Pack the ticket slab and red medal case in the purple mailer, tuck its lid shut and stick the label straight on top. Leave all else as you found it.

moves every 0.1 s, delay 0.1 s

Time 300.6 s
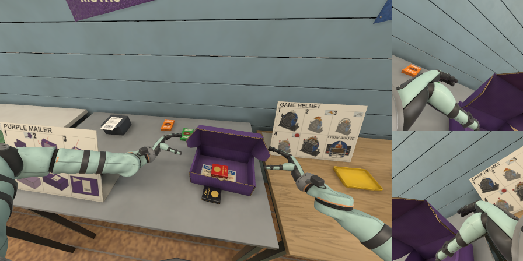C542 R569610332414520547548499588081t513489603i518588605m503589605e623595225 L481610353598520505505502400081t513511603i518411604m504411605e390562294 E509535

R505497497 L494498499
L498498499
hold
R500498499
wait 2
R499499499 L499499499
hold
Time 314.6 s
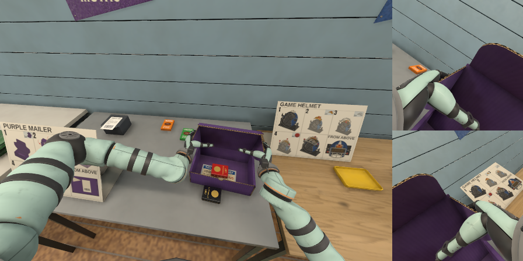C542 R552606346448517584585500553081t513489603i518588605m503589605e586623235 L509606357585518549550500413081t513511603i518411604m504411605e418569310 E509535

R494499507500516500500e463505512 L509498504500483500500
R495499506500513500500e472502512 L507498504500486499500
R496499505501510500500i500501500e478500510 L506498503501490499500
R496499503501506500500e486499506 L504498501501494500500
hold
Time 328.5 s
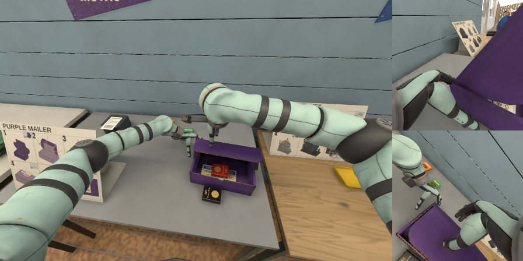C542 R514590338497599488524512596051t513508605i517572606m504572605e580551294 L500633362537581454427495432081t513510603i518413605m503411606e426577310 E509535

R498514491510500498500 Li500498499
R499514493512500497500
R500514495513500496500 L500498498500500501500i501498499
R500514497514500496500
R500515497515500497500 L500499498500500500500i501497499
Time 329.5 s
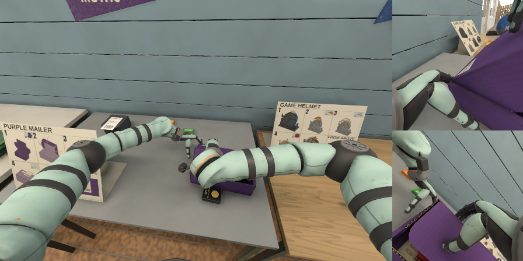C542 R513608335508594534523465591054t512505604i517571606m504572605e578565294 L499634361537581454427494432081t513510603i518409604m503411606e425577310 E509535

R500517495512501496500t501505500e494526495 Li500501500
R500515495513500497500e496532492
R500514495511500498500e498531490 Li501502501
R500511494503500499500e500523491
R500507494494500501500t502504501e503516492
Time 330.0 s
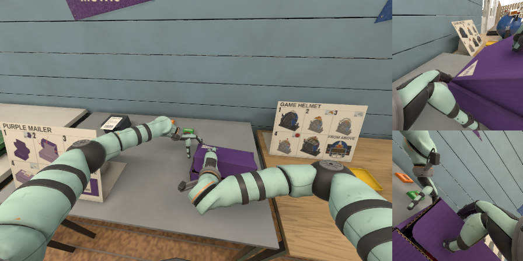C542 R512616333512584553521446582052t512507604i517571606m504572605e576579290 L499633361537581454427494432081t513511603i517410604m503411606e424576310 E509535

R500506495489500503500e504512494
R500506495486500503500 L501498498i500502501
R500508495485500503500t501501500m500497500
R500505497485500504500t499497500i501497500m500497500
R500505497485500504500
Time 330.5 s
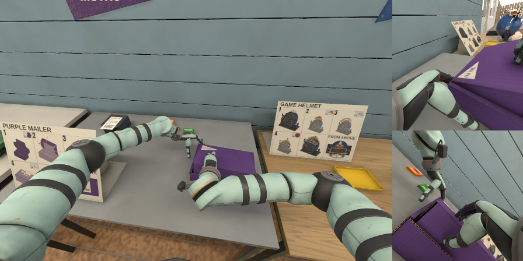C542 R512620329509593535522464590050t514511605i517573606m503573605e577584287 L500633361537581454427494432081t513511603i518411604m503411606e424576310 E509535

R500504497486500504500m500497500
R500504497487500503500
R501504498488500503500
R501504499489500503500i499501500m500496500
R501504500489500503500e501495501
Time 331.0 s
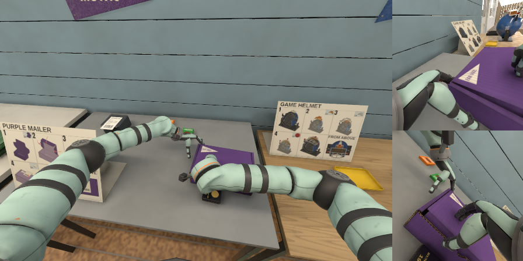C542 R512623328502599510524490597051t513508605i518571605m503572605e579583288 L500633361537581454427494432081t513511603i518411604m503411606e424576309 E509535

R501504500490500503500
R500503499492500502500 Li500499500
R500501499495500501500m500499500
hold
R501499498i501499500m500502500
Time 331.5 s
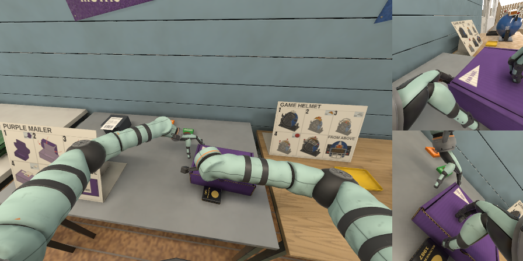C542 R511626328498600494524506597050t513508605i517572605m503569605e579582288 L500634361537581454427494432081t513511603i518411604m503411606e424576310 E509535

hold
R501498499m500502500 L499497500
R501488498502500500500i500498500 L496490506500499500500
R502479495504499499500t500496500i500502500m500504500 L492480510
R508479485506498498500t500490500i500509500m500509500 L483468507502500501500
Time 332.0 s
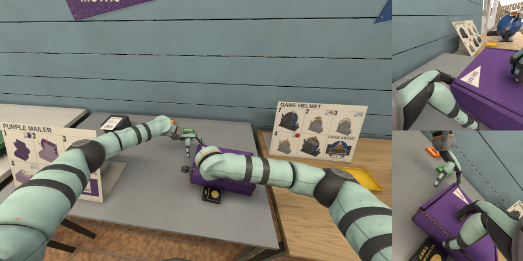C542 R512624328498600495524506597051t513508605i518571605m503571605e580581288 L499632362537581454427494431081t513511603i518412605m503411606e424576310 E509535

R514484473508498498500t500487499i500511500m500512500 L476460501504501503500
R519495462508497498500i500509500 L477461490506502508500
R522505457507496498500i500505500 L480465482509503512500
R522512459506496498500t500498500 L483463481510503512500e475459493
R519518465505497499500 L486456485508503510500
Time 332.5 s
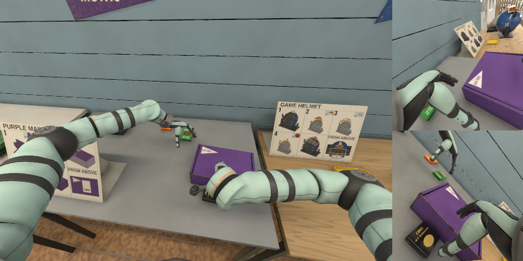C542 R520619313501600509519491598076t513495604i518584605m503584605e590581285 L487614361527589462427493432081t513511603i518412605m503411606e411561308 E509535

R511524479 L490451493504502506500
R504528493e503511492 L494448500501501503500
R501529500500500499500e500507496 L496446504
R501527503e500505497 L496446505
R502516508 L497446504
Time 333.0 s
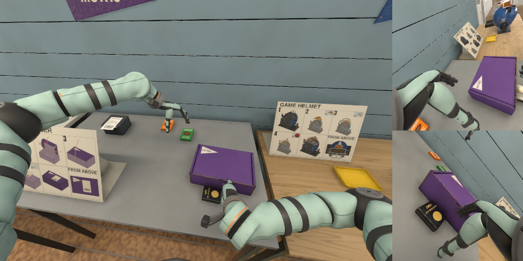C542 R525633304502599514516486598078t513494604i518584606m503584605e595588278 L481588359517594469426491434081t513510603i518412605m503411606e405543306 E509535

R503505514 L497448502
R503500517m500501500 L498458502
R503499517 L499469502
R503498518 L500483501
R503498518e501489506
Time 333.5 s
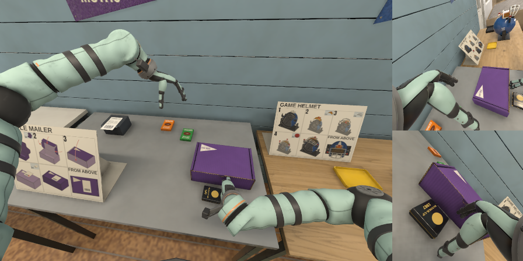C542 R526638312502599514516486598077t513494604i518584606m503584605e595586279 L480564362517594469426491434081t513510603i518412605m503411606e408533305 E509535

R503498517
R503498517m500502500
R503498517 L500498498
R502498514t500499500i500501500m500503500
R494497503498501501500
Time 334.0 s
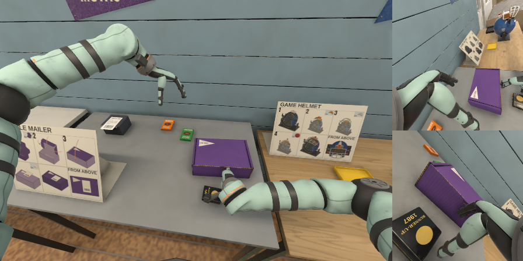C542 R528638322502599513516486598078t513494604i518584606m503584606e595581281 L480562362517594469426491434081t513510603i518412605m503411606e408532305 E509535

R485497490495502501500m500503499
R478497482494503501500m500500499e481505508
R475496480493504501500m500499500e478505508
R479497483494503501500e480505506
R484498487495502501500
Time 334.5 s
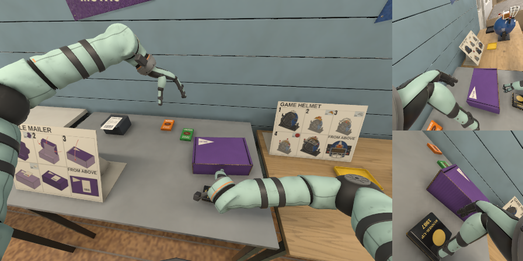C542 R519637317501600504520496598080t513493604i518586605m503586605e587583284 L480562362517594469426491434081t513510603i518412605m503411606e408532305 E509535

R492498492
hold
hold
hold
hold
hold
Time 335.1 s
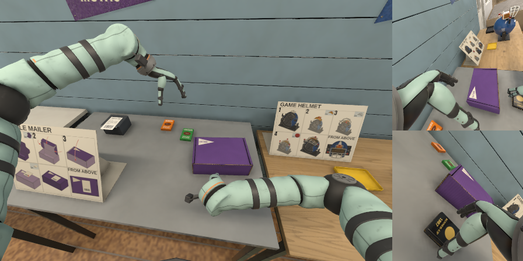C542 R515637314500600500522500598080t513493604i518586605m503586605e584584286 L480562362517594469426491434081t513510603i518412605m503411606e408532305 E509535

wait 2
R501505498
R501511498
R500513499
R500513499t500503500i500499500m500497500
R501512499t500509500i500494500m500492500
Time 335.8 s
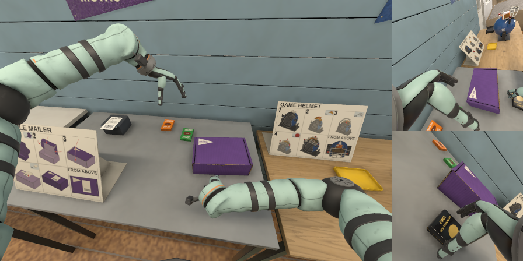C542 R514641314500600500522500598080t513493604i518586605m503586605e583587285 L480562362517594469426491434081t513510603i518412605m503411606e408532305 E509535

R501511499t500512500i500490500m500488500
R500506499t500511500i500490500m500488500
Rt500509500i500490500m500493500
Rt500501500i500497500m500501500
Rt500503500i500501500m500499500
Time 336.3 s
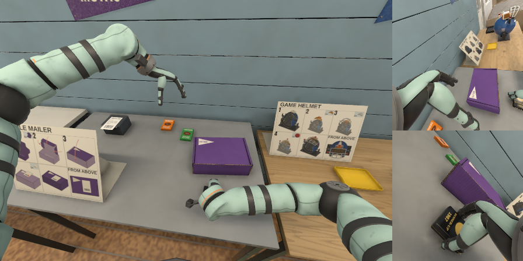C542 R514646314500600500522500598055t513505605i518573606m503573605e583589283 L480562362517594469426491434081t513510603i518412605m503411606e408532305 E509535

Rt500511500i500497500m500496500
Rt501519498i499491499m500493499
R501497499t501520498i499488500m500492499
R501492500t501520498m500491499
R501488501500498501500i500487500
R502491504500494501500
R503495506500490500500t501520497i500488499
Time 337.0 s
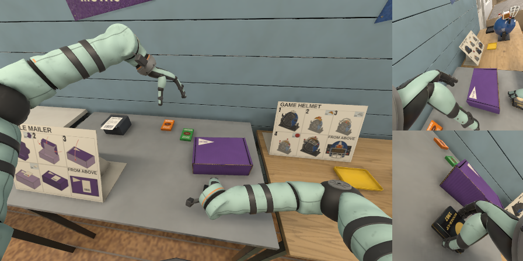C542 R515644314500600500521500598053t513508605i518573606m503573605e584588284 L480562362517594469426491434081t513510603i518412605m503411606e408532305 E509535

R504498507500486500500
R505498509501484500500e513485502
R505498509501484500500
R504498509500485500500
R503499507500488500500
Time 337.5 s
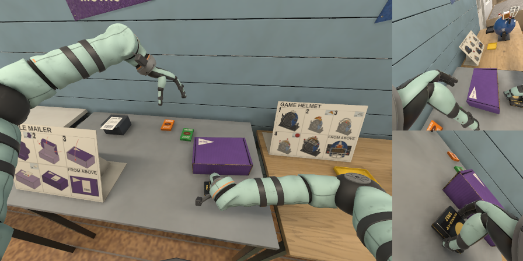C542 R516643319500600500495500600053t513508605i518573606m503573605e590581284 L480562362517594469426491434081t513510603i518412605m503411606e408532305 E509535

R503501505500491501500
R502504502500495501500
R501507500t500515498i500491499m501494499
Rt500505500i500497500m500498500
Rt500499500i500501500m500501500
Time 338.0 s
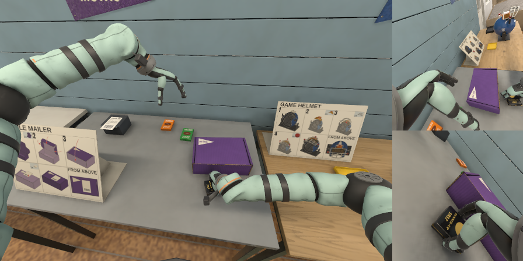C542 R517646322500600500481500598053t513507604i518573605m503573605e592580284 L480562362517594469426491434081t513510603i518412605m503411606e408532305 E509535

Rt500499500i500502500m500501500
Rt500499500i500502500m500502500
Rt500498500i500502500m500503500
Rt500493500i500505500m500506500
Rt500492500i500507500m500506500
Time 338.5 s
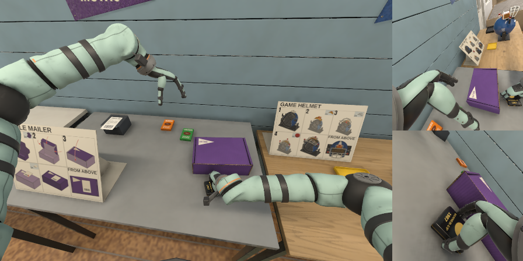C542 R517646322499600500481500598058t513505604i518576605m503576605e592580284 L480562362517594469426491434081t513510603i518412605m503411606e408532305 E509535

Rt500494500i500504500
hold
hold
hold
R500497499
R500488499
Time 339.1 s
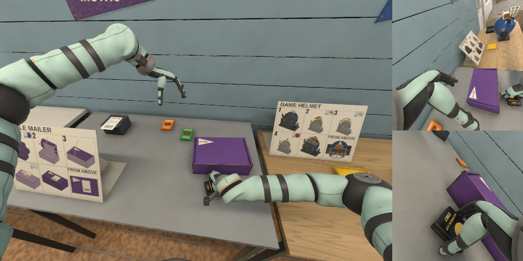C542 R517646322499600500481500598072t513497605i518581605m503581605e592580284 L480562362517594469426491434081t513510603i518412605m503411606e408532305 E509535

R501477498t500503500i500498500m500498500
R504468496501501501500t500508500i500492500m500492500e508481503
R507461495503502502500t500512500i500489500m500488500e511478502
R511456492506504503500t500511500i500489500m500488500e516479497 Le502498500
R517454490508506504500t500511500i500489500m500488500e521480492
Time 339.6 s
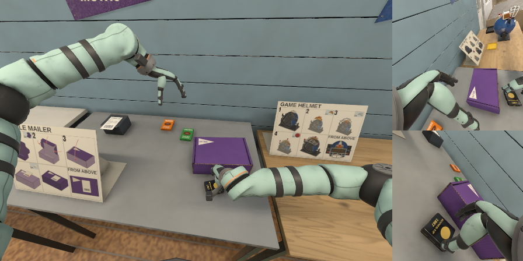C542 R519630321497600504483496599053t513506605i518572606m503572606e596572284 L480562361517594469426491434081t513510603i518412605m503411606e408532305 E509535

R526457494509507504500t500510500i500489500m500490500e527479487
R534464500509507505500t500508500i500495500m500494500
R540473508509507505500t500503500i500496500m500496500
R545482514509507504500t500499500m500499500
R547487517508506504500t500504499i500495499m500497499
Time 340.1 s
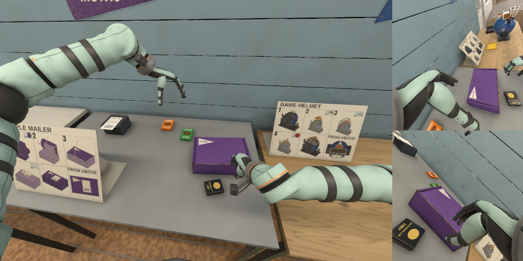C542 R536611322490597522497478597031t513517605i518561606m503560606e612562275 L480562362517594469426491434081t513510603i518412605m503411606e408531305 E509535

R547489517508506504500t500502500i500499500m500500499
R547489517509507505500i500501500e523488468
R547489517509506505500m500501500
R546490517508506504500
R544490517508506504500
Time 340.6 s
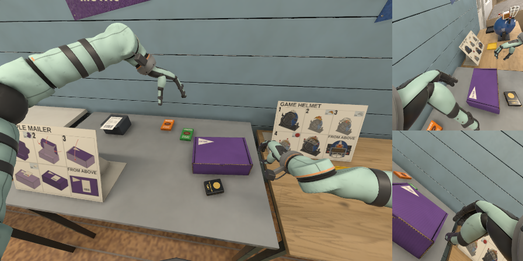C542 R562605333485591538511463592028t513519605i518560605m503560605e626556256 L479562362517594469426491434081t513510603i518412605m503411606e408531305 E509535

R535491513507505503500
R525493509505504502500
R513496505
hold
hold
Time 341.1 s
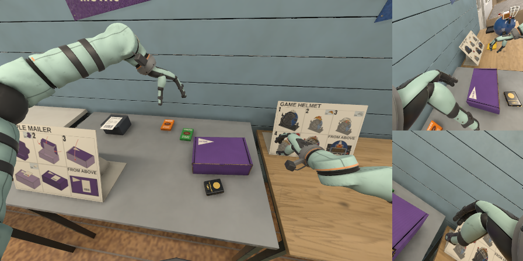C542 R577602339484587547519456588029t513519605i518560605m503560605e630554247 L479562362517594469426491434081t513510603i518412605m503411606e408531305 E509535

hold
hold
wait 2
R498498499
hold
hold
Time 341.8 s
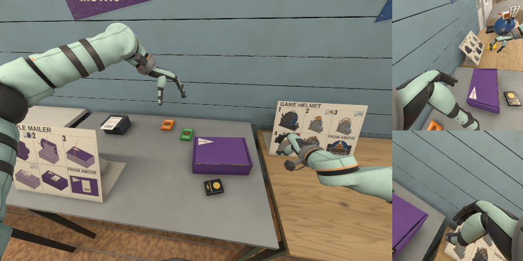C542 R576602339484587547519456588029t513519605i518560605m503560605e630554247 L479562362517594469426491434081t513510603i518412605m503411606e408531305 E509535

R500499499
B500500501
B504505510
B510514525
B516524540
B521532553
B524537562
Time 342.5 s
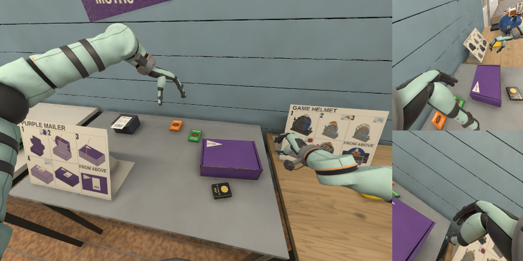C542 R575602340484587547519456588029t513519605i518560605m503560605e627554250 L479562362516594469426491434081t513510603i518412605m503411606e405532307 E509535

B525539565
B524537562
B521531554
B516524542
B510515526
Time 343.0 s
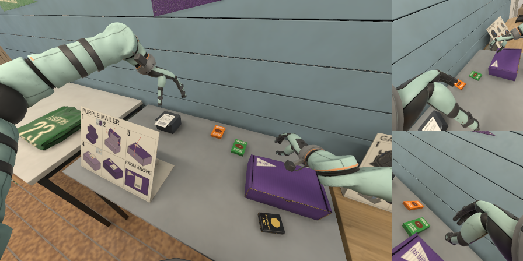C542 R577602338485587546519456588029t513519605i518560605m503560605e632554246 L480562361517593469426491434081t513510603i518412605m503411606e409531303 E509535

hold
B501501502
B501501501
B501502502
B501502504
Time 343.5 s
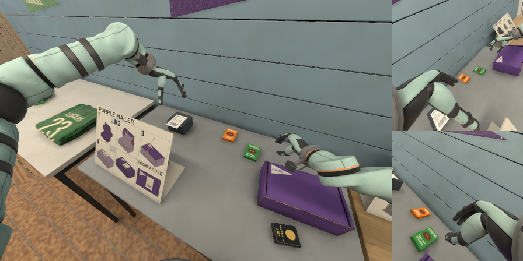C542 R576602339484587547519456588029t513519605i518560605m503560605e630554248 L480562361516594469426491434081t513510603i518412605m503411606e407531305 E509535

B502503506
B503504507
B504505508
B504505509
B504506510
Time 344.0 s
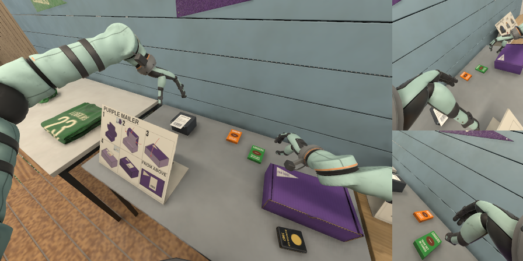C542 R576602339484587547519456588029t513519605i518560605m503560605e630554247 L479562362517594469426491434081t513510603i518412605m503411606e408531305 E509535

B504506511
B505507512
B506508513
B506508514
B505508514
